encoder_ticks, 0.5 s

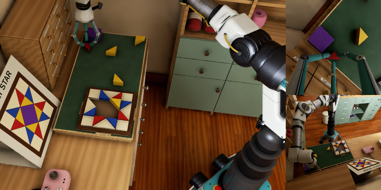R joints 14 101 -51 46 -53 70 64, 275 -853 70, 0 0 -100, 50 86 0, 28, tips 0 -21 199, 17 10 199, -17 10 199. Torso joints 309. Base. Camera 855 156 1165, -43 -44 -79, -77 63 6
2213,3196,1464,2576,1449,2848,2777,28,0,-21,199,17,10,199,-17,10,199,309,0,0,2048

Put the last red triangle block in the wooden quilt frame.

2208,3183,1459,2572,1451,2833,2775,31,0,-22,200,19,11,199,-19,11,199,309,0,0,2048
